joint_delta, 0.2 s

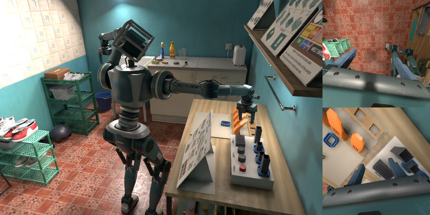R joints 62 110 -78 85 -78 67 -7, 259 -684 183, 15 -6 -99, -33 -94 1, 68. L joints 147 -10 110 101 35 78 106, 314 474 412, 0 0 -100, 0 -100 0, 110. Torso joints 393. Base. Camera -1076 -849 870, 78 46 -43, 49 -87 -3

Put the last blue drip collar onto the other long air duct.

R476485520575442457711503 B500500500
